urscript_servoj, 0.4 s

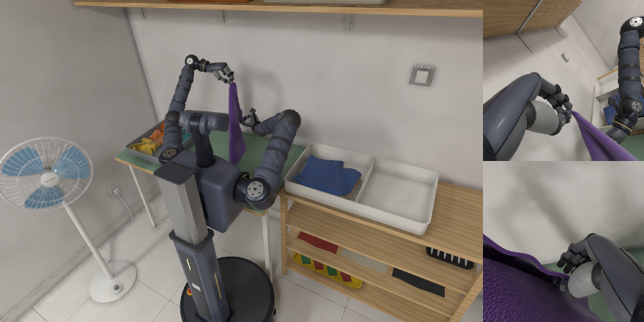R joints 121 0 -135 89 158 24 57, 602 200 1019, 2 95 -31, 100 -2 0, 14, tips 15 33 124, 21 63 125, 4 60 125, -12 61 122, -28 63 109. L joints 95 43 -35 70 119 -86 -29, 545 211 1271, 17 -56 -81, -24 77 -59, 0, tips 15 -42 122, 23 -56 125, 6 -50 123, -10 -43 56, -22 -42 51. Torso joints 582. Base. Camera -640 -687 1880, 64 48 -60, 54 -84 -9
servoj([2.1105, -0.0079, -2.3528, 1.5478, 2.7661, 0.4259, 0.9887]) # right
rq_move(218) # right
set_thumb([0.015, 0.033, 0.124]) # right
set_index([0.021, 0.063, 0.125]) # right
set_middle([0.004, 0.060, 0.125]) # right
set_ring([-0.012, 0.061, 0.122]) # right
set_little([-0.028, 0.063, 0.109]) # right
servoj([1.6537, 0.7449, -0.6108, 1.2191, 2.0776, -1.5078, -0.5014]) # left
rq_move(255) # left
set_thumb([0.015, -0.042, 0.122]) # left
set_index([0.023, -0.056, 0.125]) # left
set_middle([0.006, -0.050, 0.123]) # left
set_ring([-0.010, -0.043, 0.056]) # left
set_little([-0.022, -0.042, 0.051]) # left
set_torso([0.582])
set_base([0.000, 0.000, 0.0000])

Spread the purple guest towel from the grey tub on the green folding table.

servoj([2.1224, 0.0021, -2.3549, 1.5724, 2.7701, 0.4351, 0.9857]) # right
rq_move(248) # right
set_thumb([0.015, 0.039, 0.124]) # right
set_index([0.021, 0.058, 0.125]) # right
set_middle([0.004, 0.054, 0.125]) # right
set_ring([-0.012, 0.053, 0.122]) # right
set_little([-0.028, 0.055, 0.109]) # right
set_thumb([0.016, -0.048, 0.120]) # left
set_index([0.022, -0.051, 0.123]) # left
set_middle([0.006, -0.049, 0.122]) # left
set_little([-0.021, -0.042, 0.051]) # left
set_base([0.000, 0.000, -0.0002])
